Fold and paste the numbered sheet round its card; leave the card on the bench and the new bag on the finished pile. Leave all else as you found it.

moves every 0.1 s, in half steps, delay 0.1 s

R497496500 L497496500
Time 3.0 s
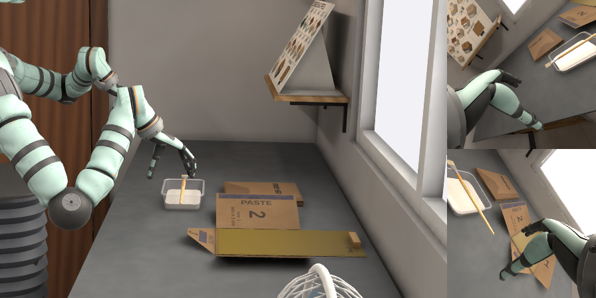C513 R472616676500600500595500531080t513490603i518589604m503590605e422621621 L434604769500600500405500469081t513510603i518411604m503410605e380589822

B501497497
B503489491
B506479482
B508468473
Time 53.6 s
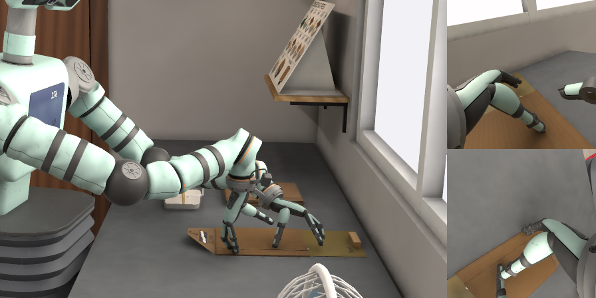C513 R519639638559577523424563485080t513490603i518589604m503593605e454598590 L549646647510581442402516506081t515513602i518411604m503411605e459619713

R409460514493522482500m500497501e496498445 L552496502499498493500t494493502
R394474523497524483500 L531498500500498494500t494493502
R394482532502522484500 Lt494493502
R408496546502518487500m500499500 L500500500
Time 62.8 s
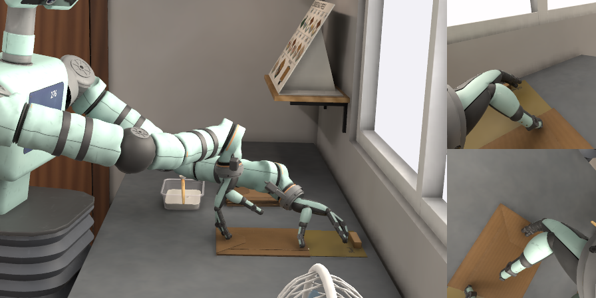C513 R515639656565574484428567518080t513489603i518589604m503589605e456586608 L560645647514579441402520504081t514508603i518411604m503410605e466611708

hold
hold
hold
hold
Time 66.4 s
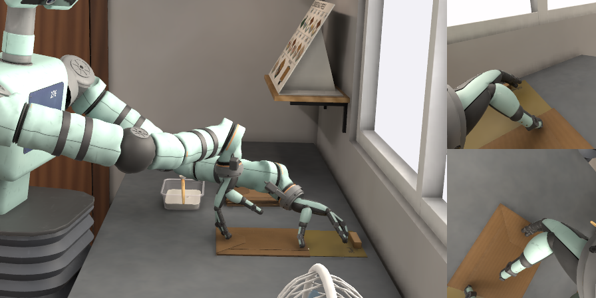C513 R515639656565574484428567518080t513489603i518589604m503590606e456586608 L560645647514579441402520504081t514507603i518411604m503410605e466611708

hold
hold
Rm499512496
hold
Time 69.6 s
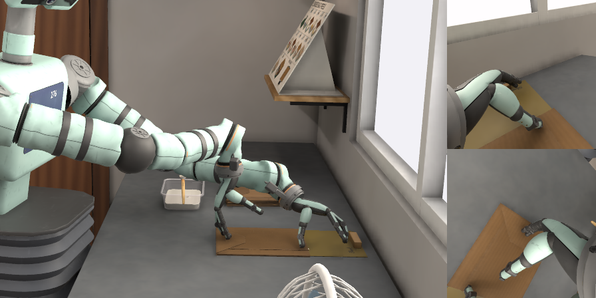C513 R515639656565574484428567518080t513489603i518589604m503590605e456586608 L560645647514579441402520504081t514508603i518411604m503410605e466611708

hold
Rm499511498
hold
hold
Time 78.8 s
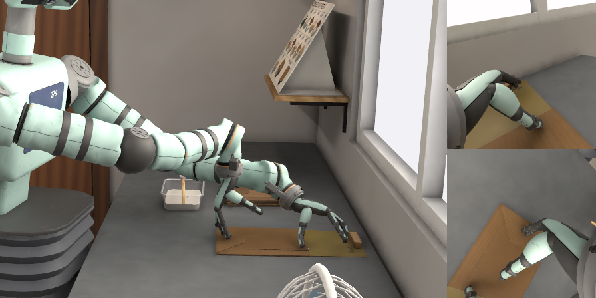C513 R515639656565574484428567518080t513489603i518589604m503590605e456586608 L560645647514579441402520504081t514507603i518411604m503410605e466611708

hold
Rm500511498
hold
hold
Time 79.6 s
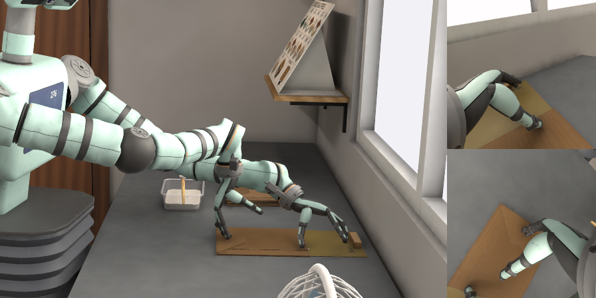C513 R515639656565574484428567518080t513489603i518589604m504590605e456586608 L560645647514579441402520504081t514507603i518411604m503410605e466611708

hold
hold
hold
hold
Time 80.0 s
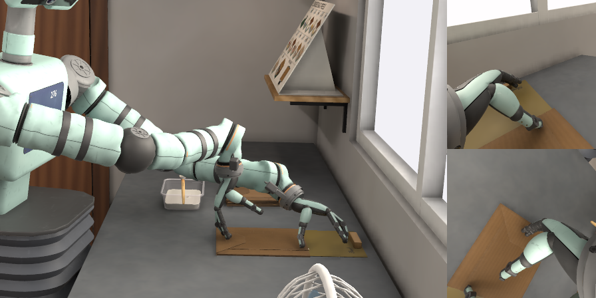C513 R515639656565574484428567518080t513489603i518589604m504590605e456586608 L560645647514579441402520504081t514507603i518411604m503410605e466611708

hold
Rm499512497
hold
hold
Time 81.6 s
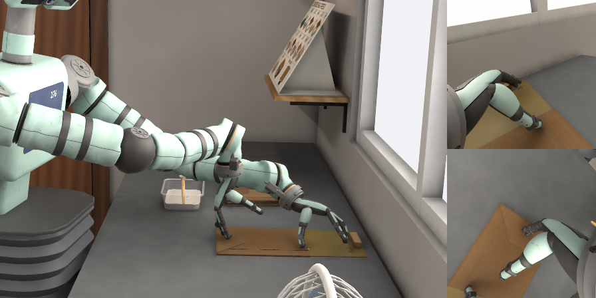C513 R515639656565574484428567518080t513489603i518589604m503590605e456586608 L560645647514579441402520504081t514507603i518411604m503410605e466611708

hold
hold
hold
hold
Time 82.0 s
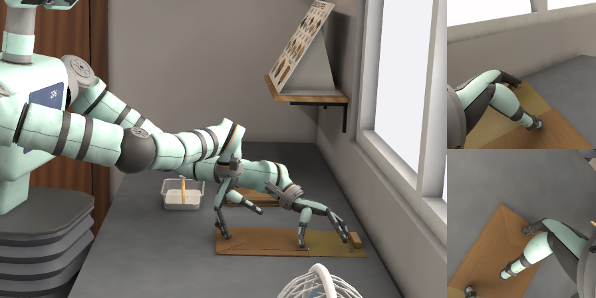C513 R515639656565574484428567518080t513489603i518589604m503590605e456586608 L560645647514579441402520504081t514507603i518411604m503410605e466611708

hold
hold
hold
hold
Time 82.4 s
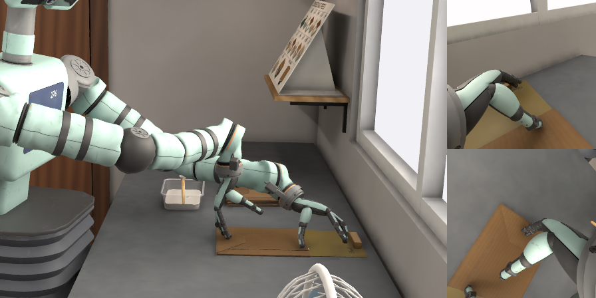C513 R515639656565574484428567518080t513489603i518589604m503590605e456586608 L560645647514579441402520504081t514507603i518411604m503410605e466611708

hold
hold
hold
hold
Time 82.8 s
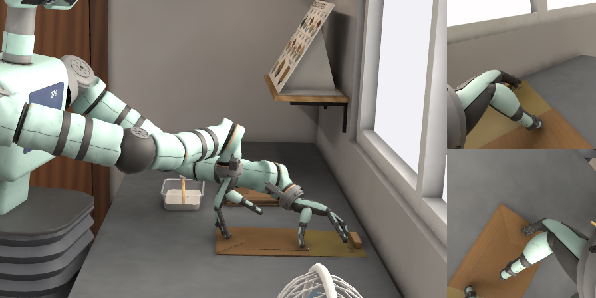C513 R515639656565574484428567518080t513489603i518589604m503590605e456586608 L560645647514579441402520504081t514507603i518411604m503410605e466611708

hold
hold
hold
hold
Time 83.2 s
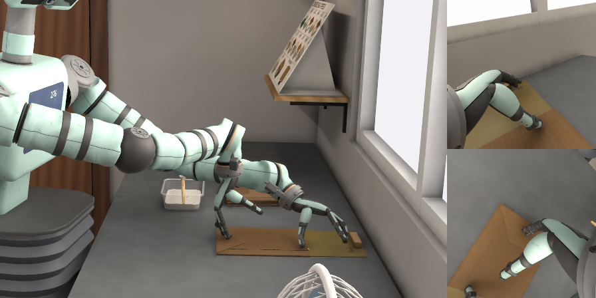C513 R515639656565574484428567518080t513489603i518589604m503590605e456586608 L560645647514579441402520504081t514507603i518411604m503410605e466611708

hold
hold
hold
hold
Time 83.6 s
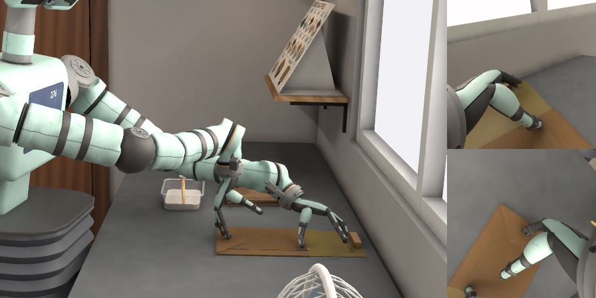C513 R515639656565574484428567518080t513489603i518589604m503590605e456586608 L560645647514579441402520504081t514507603i518411604m503410605e466611708

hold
Rm500512497
hold
hold
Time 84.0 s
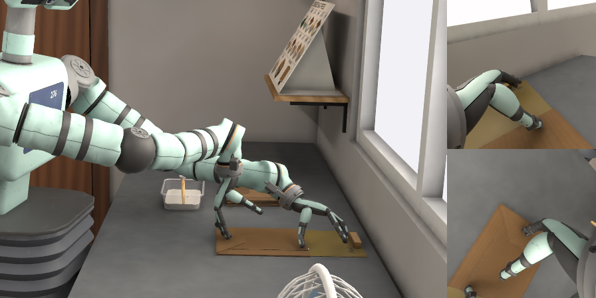C513 R515639656565574484428567518080t513489603i518589604m503590605e456586608 L560645647514579441402520504081t514507603i518411604m503410605e466611708

hold
hold
hold
hold
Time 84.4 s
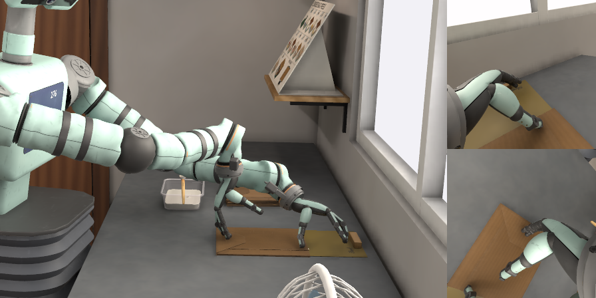C513 R515639656565574484428567518080t513489603i518589604m504590605e456586608 L560645647514579441402520504081t514507603i518411604m503410605e466611708

hold
hold
hold
hold
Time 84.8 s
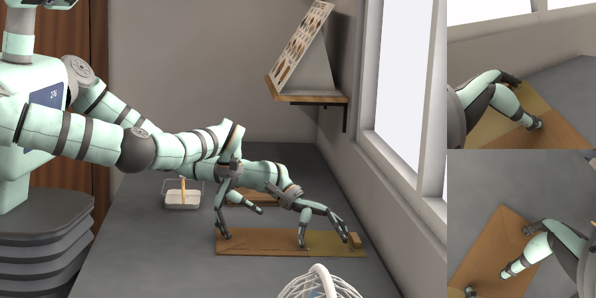C513 R515639656565574484428567518080t513489603i518589604m504590605e456586608 L560645647514579441402520504081t514507603i518411604m503410605e466611708

hold
Rm499512497
hold
hold
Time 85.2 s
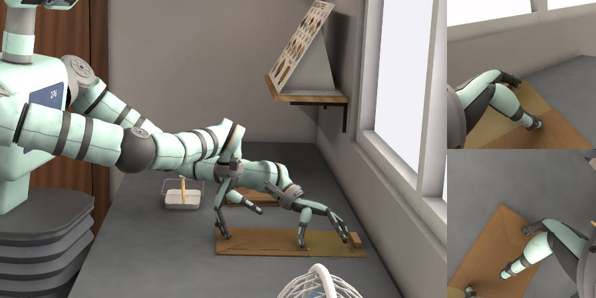C513 R515639656565574484428567518080t513489603i518589604m504590605e456586608 L560645647514579441402520504081t514507603i518411604m503410605e466611708

hold
hold
hold
hold
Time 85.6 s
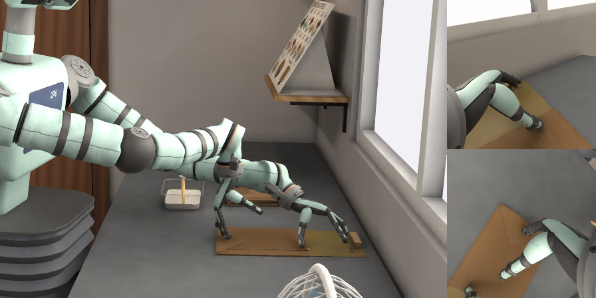C513 R515639656565574484428567518080t513489603i518589604m503590605e456586608 L560645647514579441402520504081t514507603i518411604m503410605e466611708

hold
hold
hold
hold
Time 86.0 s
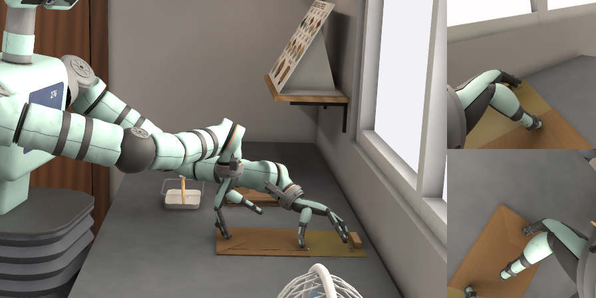C513 R515639656565574484428567518080t513489603i518589604m503590605e456586608 L560645647514579441402520504081t514507603i518411604m503410605e466611708

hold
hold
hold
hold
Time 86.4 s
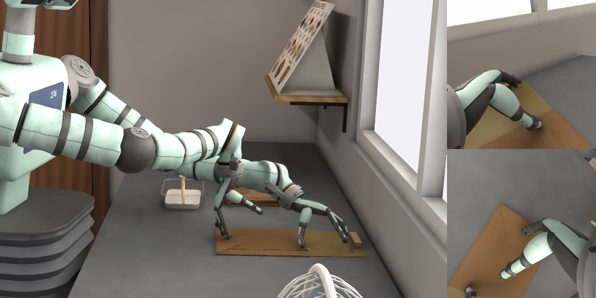C513 R515639656565574484428567518080t513489603i518589604m503590605e456586608 L560645647514579441402520504081t514507603i518411604m503410605e466611708

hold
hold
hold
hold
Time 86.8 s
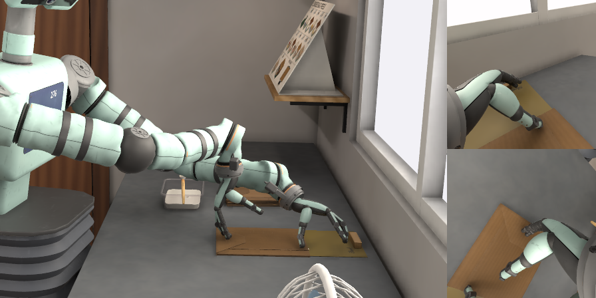C513 R515639656565574484428567518080t513489603i518589604m503590605e456586608 L560645647514579441402520504081t514507603i518411604m503410605e466611708

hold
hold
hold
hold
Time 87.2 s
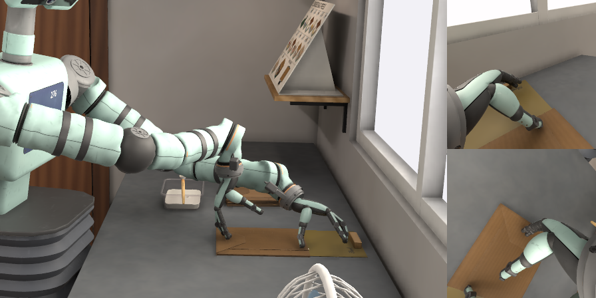C513 R515639656565574484428567518080t513489603i518589604m503590605e456586608 L560645647514579441402520504081t514507603i518411604m503410605e466611708

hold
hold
Rm500512497
hold
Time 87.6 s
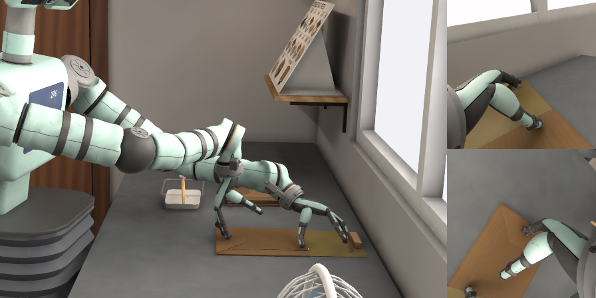C513 R515639656565574484428567518080t513489603i518589604m503590605e456586608 L560645647514579441402520504081t514507603i518411604m503410605e466611708

hold
hold
hold
hold
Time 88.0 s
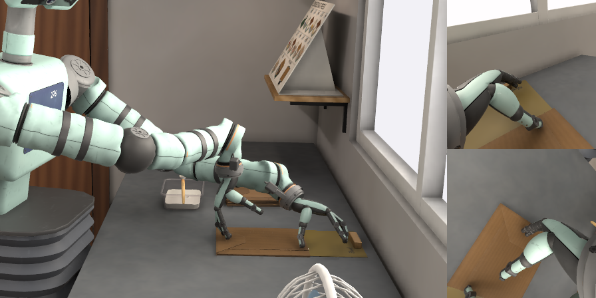C513 R515639656565574484428567518080t513489603i518589604m504590605e456586608 L560645647514579441402520504081t514507603i518411604m503410605e466611708

hold
hold
hold
hold
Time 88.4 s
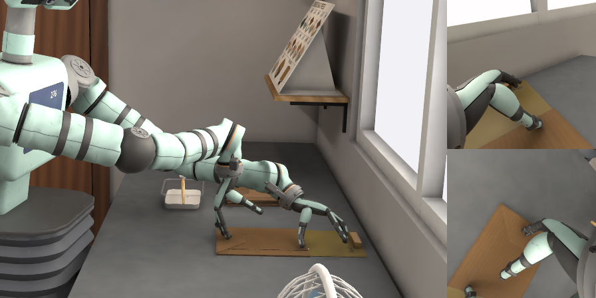C513 R515639656565574484428567518080t513489603i518589604m504590605e456586608 L560645647514579441402520504081t514507603i518411604m503410605e466611708

hold
hold
hold
Rm499512497
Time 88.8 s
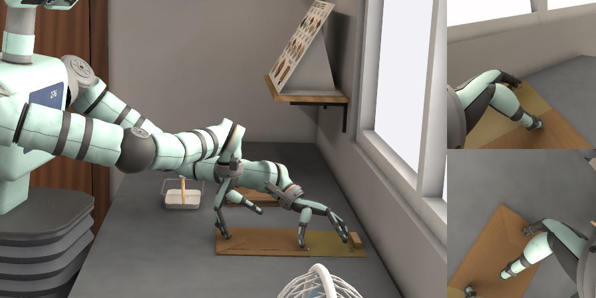C513 R515639656565574484428567518080t513489603i518589604m504590605e456586608 L560645647514579441402520504081t514507603i518411604m503410605e466611708

hold
hold
hold
hold
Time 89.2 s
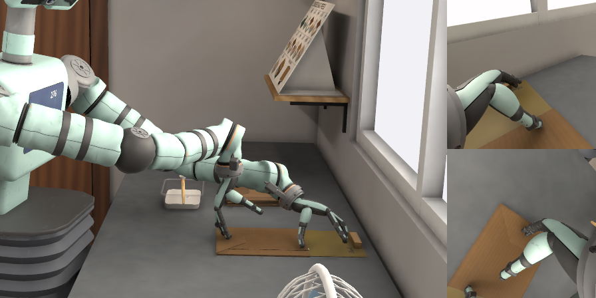C513 R515639656565574484428567518080t513489603i518589604m503590605e456586608 L560645647514579441402520504081t514507603i518411604m503410605e466611708

hold
hold
hold
hold
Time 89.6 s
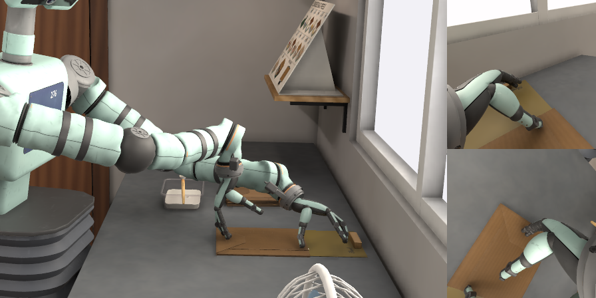C513 R515639656565574484428567518080t513489603i518589604m503590605e456586608 L560645647514579441402520504081t514507603i518411604m503410605e466611708

hold
hold
hold
hold
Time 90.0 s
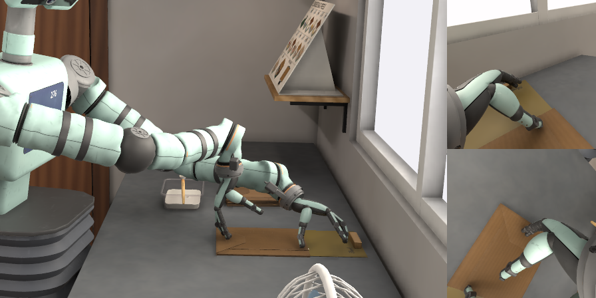C513 R515639656565574484428567518080t513489603i518589604m503590605e456586608 L560645647514579441402520504081t514507603i518411604m503410605e466611708

hold
hold
Lt496498500
hold
